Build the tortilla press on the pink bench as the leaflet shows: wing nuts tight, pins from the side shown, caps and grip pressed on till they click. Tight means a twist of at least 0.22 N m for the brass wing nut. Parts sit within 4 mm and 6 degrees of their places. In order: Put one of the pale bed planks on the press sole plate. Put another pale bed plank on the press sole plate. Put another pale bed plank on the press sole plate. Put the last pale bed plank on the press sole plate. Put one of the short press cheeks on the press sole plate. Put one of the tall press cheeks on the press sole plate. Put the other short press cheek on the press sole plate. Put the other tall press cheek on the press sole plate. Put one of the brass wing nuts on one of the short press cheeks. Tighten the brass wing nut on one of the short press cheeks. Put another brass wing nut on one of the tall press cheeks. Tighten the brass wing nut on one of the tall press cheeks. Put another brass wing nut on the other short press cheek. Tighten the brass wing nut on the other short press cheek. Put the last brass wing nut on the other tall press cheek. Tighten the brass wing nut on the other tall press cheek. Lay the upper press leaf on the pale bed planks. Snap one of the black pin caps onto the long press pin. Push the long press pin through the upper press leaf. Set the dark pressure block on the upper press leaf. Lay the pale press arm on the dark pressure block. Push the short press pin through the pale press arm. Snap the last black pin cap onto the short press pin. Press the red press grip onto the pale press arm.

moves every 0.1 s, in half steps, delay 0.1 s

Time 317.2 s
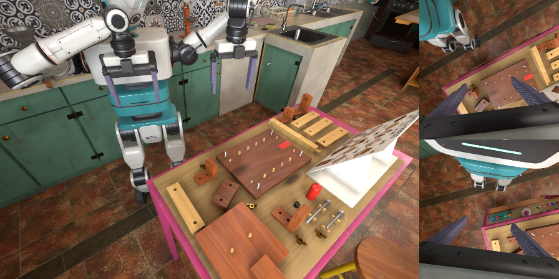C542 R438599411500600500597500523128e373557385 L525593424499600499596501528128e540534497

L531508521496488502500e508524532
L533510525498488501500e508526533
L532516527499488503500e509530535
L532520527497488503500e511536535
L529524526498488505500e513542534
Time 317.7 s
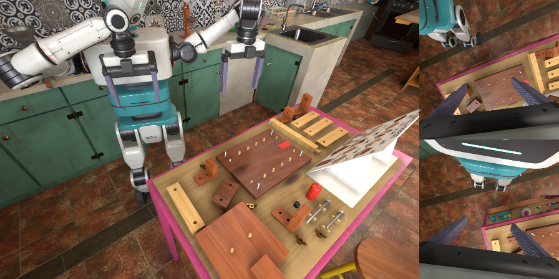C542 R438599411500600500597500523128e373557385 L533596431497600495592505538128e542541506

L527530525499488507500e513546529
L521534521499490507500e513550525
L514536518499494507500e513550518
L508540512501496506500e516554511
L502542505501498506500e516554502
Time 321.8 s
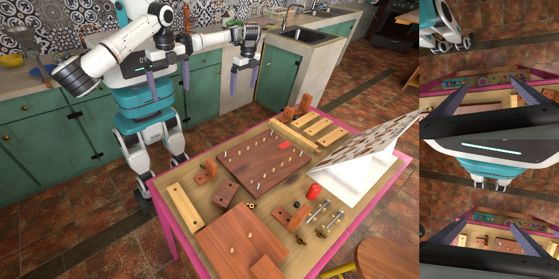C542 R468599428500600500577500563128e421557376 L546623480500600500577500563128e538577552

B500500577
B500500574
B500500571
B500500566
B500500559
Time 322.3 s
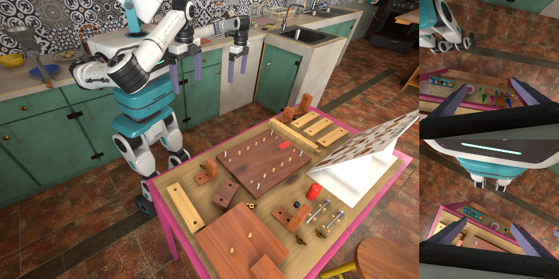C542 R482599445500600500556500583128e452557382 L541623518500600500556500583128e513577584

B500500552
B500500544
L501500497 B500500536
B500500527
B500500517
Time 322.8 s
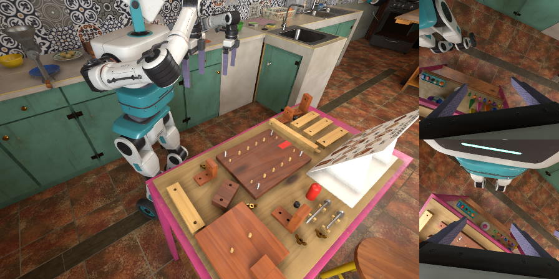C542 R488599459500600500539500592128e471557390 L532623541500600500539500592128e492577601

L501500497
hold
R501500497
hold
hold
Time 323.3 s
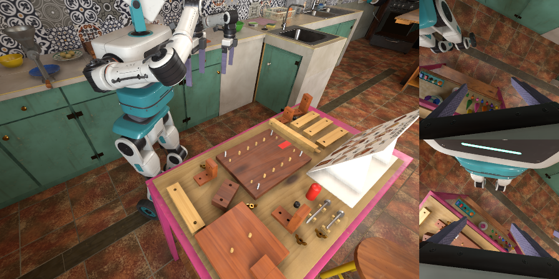C542 R489599460500600500536500593128e473557392 L531623544500600500536500593128e489576603

hold
B508500497
B522500492
B537500487
B548499484
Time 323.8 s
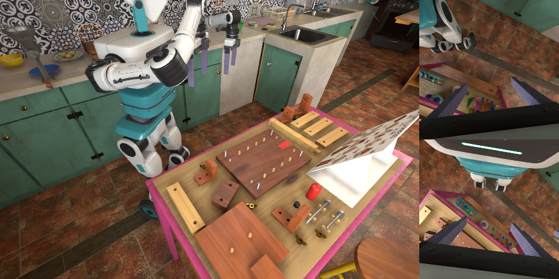C542 R494599457500600500538500593128e476557390 L537623540500600500538500593128e494576600

B553499482
B552499482
B544499484
B532500489
B517500494
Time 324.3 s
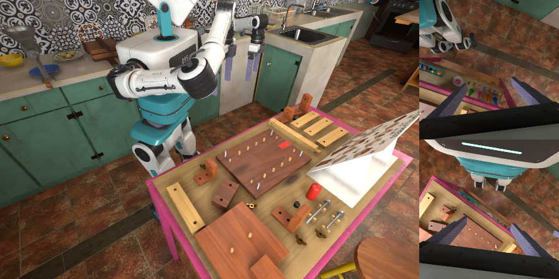C542 R517599441499600500544500590128e494557375 L566623521499600500544500590128e526576584

hold
hold
hold
hold
hold
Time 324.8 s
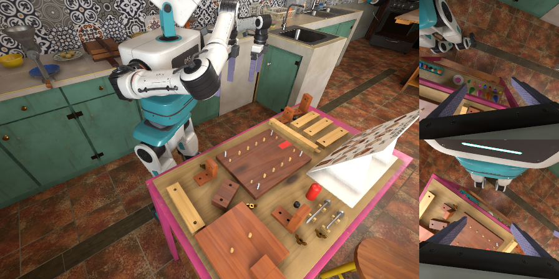C542 R519599440500600500544500590128e497557373 L568623520500600500544500590128e531576582

hold
hold
B500500497
B500500491
B500500481
B500500472
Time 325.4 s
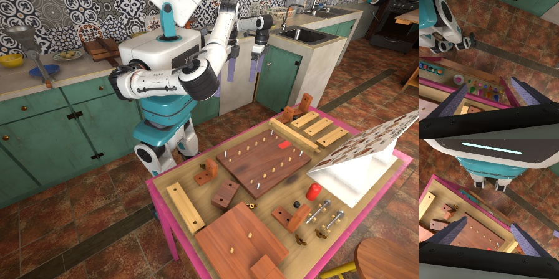C542 R518599439500600500546500589128e496557372 L569623517500600500546500589128e532576581

L501500497 B500500463
R499500498 B500500455
B500500447
L499500498 B500500440
B500500434
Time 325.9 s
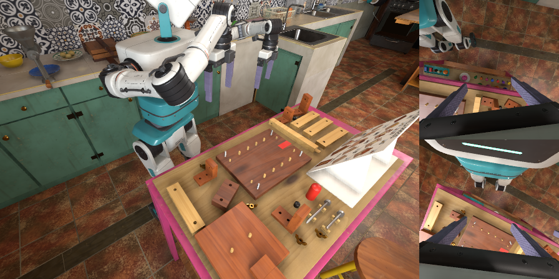C542 R511599426500600500562500578128e475557365 L576623493500600500562500578128e553576562

B500500430
B500500426
B500500423
B500500421
B500500420
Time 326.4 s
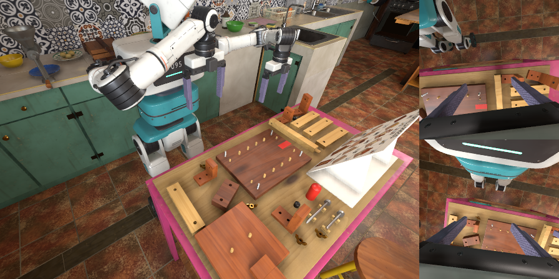C542 R497599411500600500580500560128e451557361 L577623460500600500580500560128e571576535

B500500421
B500500423
B500500425
B500500429
B500500434
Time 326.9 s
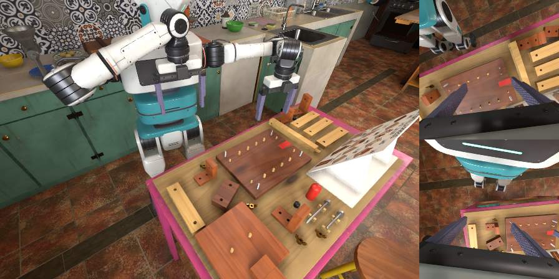C542 R478599400500600500594500534128e418557365 L568623422500600500594500534128e585576496

B500500440
B500500447
B500500455
B500500463
B500500471
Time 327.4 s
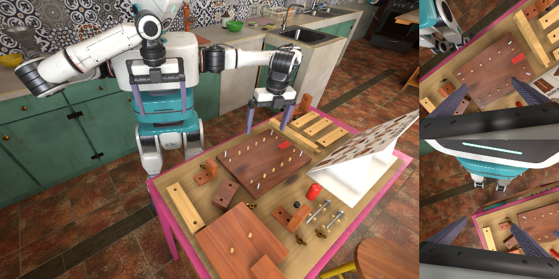C542 R463599395500600500599500513128e396557374 L556623398500600500599500514128e587576465

L503500501 B500500480
B500500490
R503500501 L501500502
L501500502
hold
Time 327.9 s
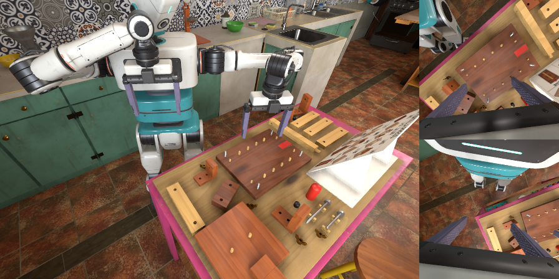C542 R459599394500600500600500508128e390557378 L552623393500600500600500509128e587576457

hold
hold
R479506496500508500500e470492502 L481508487500496500460
R453514493500516500500e438482508 L461518471500492500460
R428520486500522500500e410470518 L443524460500490500460
R416522483500526500500e395468529 L432528451500486500460
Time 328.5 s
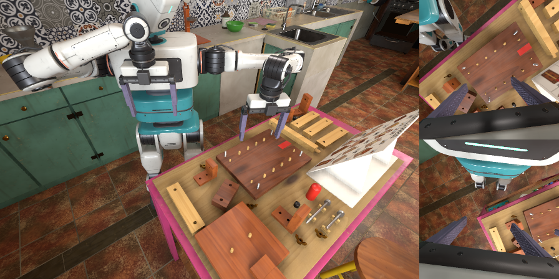C542 R452601393500600500600500500128e379553380 L547625389500600500599500513104e586576449

R409524483500530500500e393488530 L426532448500484500474
R406526485500532500500e397514529 L423534445500486500500
R405526483503532501500e405524532 L423534445498486501500
R405526483501530502500 L423534445498484501500
R406526485501530502500 L423534445498484501500
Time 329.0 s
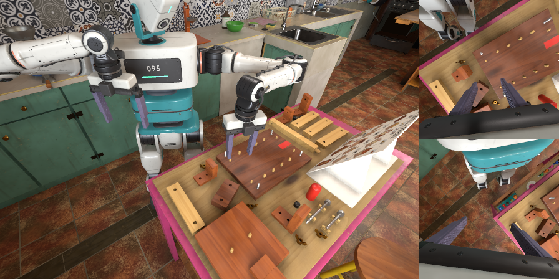C542 R430607389500600500597500474128e355554387 L528634376500600501597500525068e580575430

R405526483501532502500 L423534445498486501500
R404528481500532500500 L423532445498486501500
R405528483500530500500 L423532445498484501500
R405526483499530503500 L423534445498484501500e436510434
R407526482499532503500 L423534445498484501500e431506439
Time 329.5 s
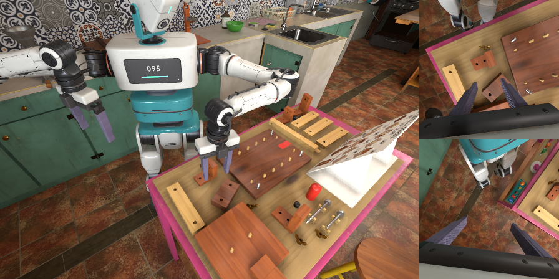C542 R403615385501600500585499447128e332565403 L507643361500600501592500539068e565579408

R408526484501532502500 L425532446498486501500
R405526483501530502500 L428532447498486501500
R405526483499530503500 L436528454498488501500
R408526484498530501500 L448522462498490501500
R417522485500528500500 L466514473498492501500
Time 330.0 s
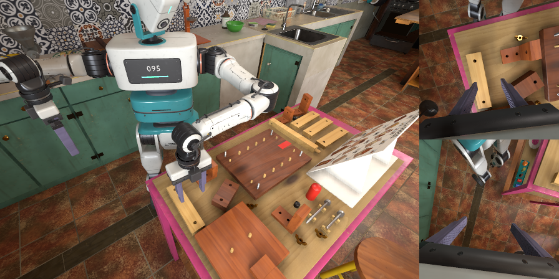C542 R377622380500600500565500424128e318573423 L487652347500600501586499552068e545582393

R426520487501526502500 L480508485
R445516490499520503500 L491504491
R462510493498512501500 L497502497498500501500
R480504496
R495502498501502502500
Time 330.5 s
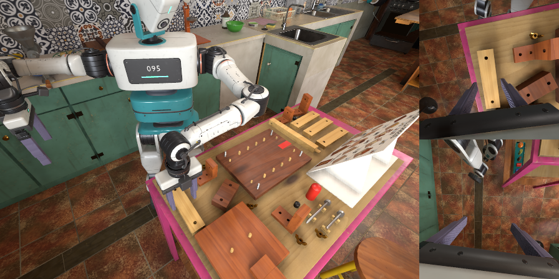C542 R359627377501600500548500412128e314577435 L481654342500600500584500555068e539583391

R500500500
hold
hold
L502514499
L502528499500502500500
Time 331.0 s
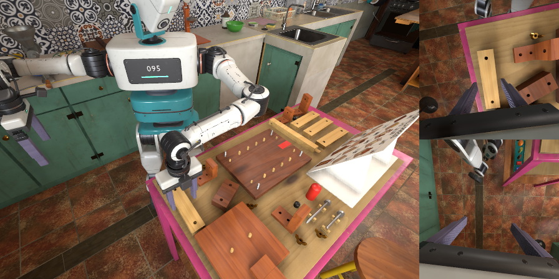C542 R358628377500600500547500412128e314577435 L481654343500600500584500555068e539583391

L502532499
L500528500
L500526500
L500522500
L500512500
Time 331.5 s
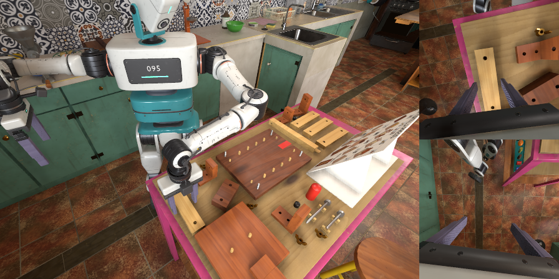C542 R358628377500600500547500412128e314577435 L481662342500600500584500554068e539587391

L500504500
hold
L500500500500500500460
L500500500500500500460
L500500500500500500460
L500500500500500500460
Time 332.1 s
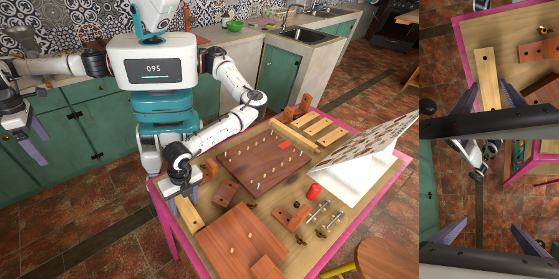C542 R358628377500600500547500412128e314577435 L481664342500600500584500554055e538588391

L500500500500500500460
L500500500500500500490
L500500500500500500490
L500500500500500500490
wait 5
L500478500
L501456502e504472498
L506436504e509464500
L513426510e518460505
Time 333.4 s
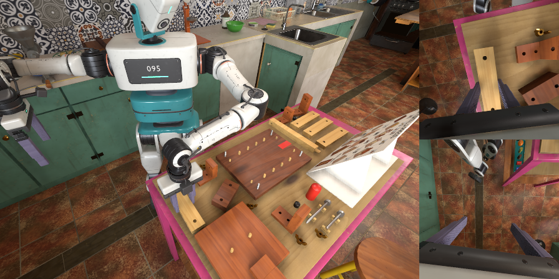C542 R358628377500600500547500412128e314577435 L481659342500600500584500554049e539586391

L532424523
L554432537
L572452549
L582472556502498499500
L585488558
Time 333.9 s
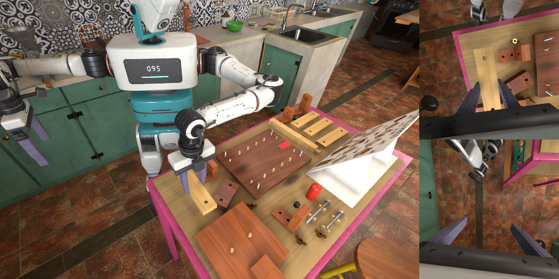C542 R358628377500600500547500412128e314577435 L493641350500600499584501554049e552577397

L586498560
L587502562e569500572
L587502562e566498580
L586500560e559498583
L588500559502498499500
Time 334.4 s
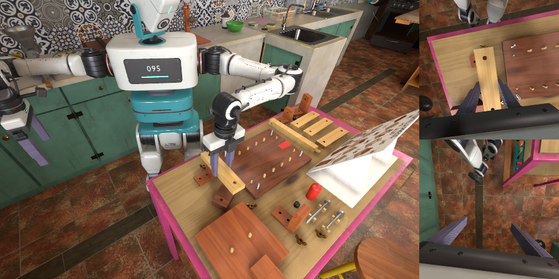C542 R358628377500600500547500412128e314577435 L516640366500600499584501555049e572577417

L588500559
L586500560
L585500558
L585500558
L586500560
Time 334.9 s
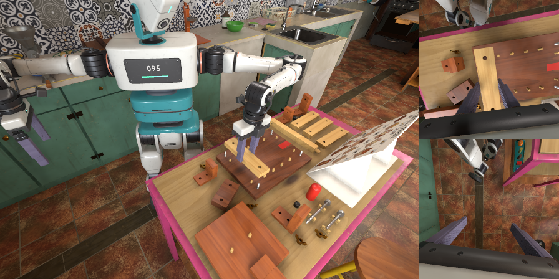C542 R358628377500600500547500412128e314577435 L540640383500600499583501556049e585578444

L586500560502498499500
L586500560
L585502558
L584510557
L579522555e489504573
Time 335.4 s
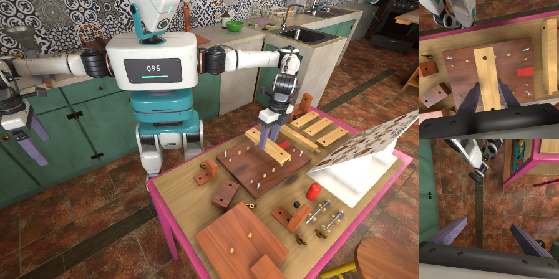C542 R358628377500600500547500412128e314577435 L564640399499600500583501556049e587579471

L563536544e490506555
L543542529499498498500e492502536
L523536516e497498517
L507524506e500500504
L503512501
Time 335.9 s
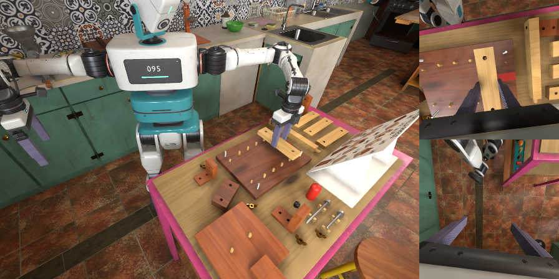C542 R358627377500600500547500412128e314577435 L579649410500600500582500557049e584579485

L500504500
hold
hold
L500500500
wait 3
L499502498
L499506498
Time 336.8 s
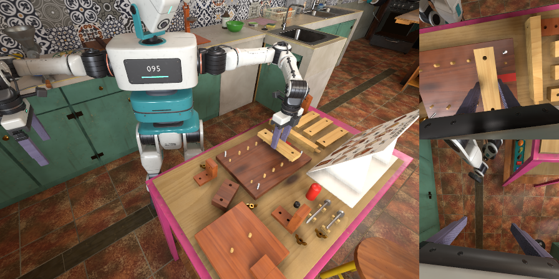C542 R358628377500600500547500412128e314577435 L579651410500600500582500557049e584579485

L499508498
L499508498
L499510498
L500510500
L500508500
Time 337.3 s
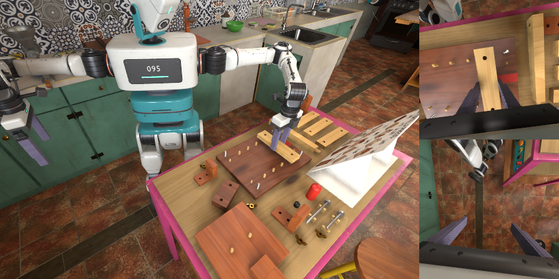C542 R358628377500600500547500412128e314577435 L579653409500600500582500557049e584579484

L500508500
L500510500
L498510501
L498510501
L500510500
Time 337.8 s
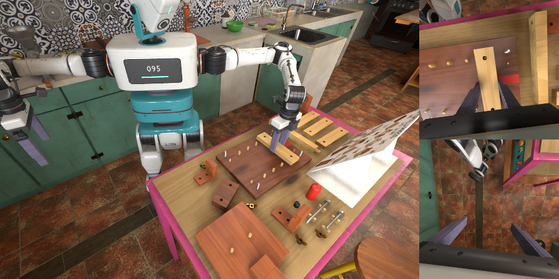C542 R358628377500600500547500412128e314577435 L579656409500600500582500557049e584579484

L500506500
L500502500
hold
hold
L500502500500500500510
L500502500500500500507
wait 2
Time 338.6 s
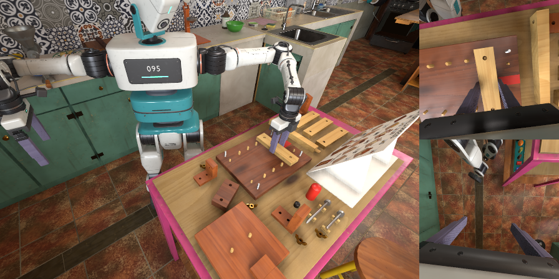C542 R358628377500600500547500412128e314577435 L579658409500600500582500557049e584579484

hold
hold
hold
hold
L500478500500498500512
L505458502500492500500
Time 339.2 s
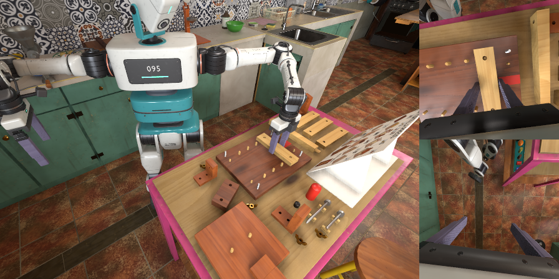C542 R358628377500600500547500412128e314577435 L579657409500600500582500557056e584579484

L525454517500478500500
L550460533501462502500
L569476546501452502500e487506541
L578490553502448499500e485506540
L582498556502448499500e485502535
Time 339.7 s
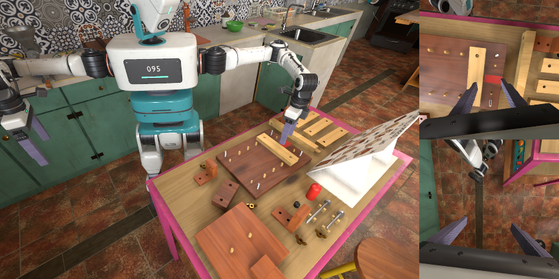C542 R358628377500600500547500412128e314577435 L591648417499600500561501579068e582579491

L584500557500448500500e486500533
L584502557499448498500e488500527
L584502557501448497500e492500517
L584502555502448499500e492502508
L582502556502446499500e497502503
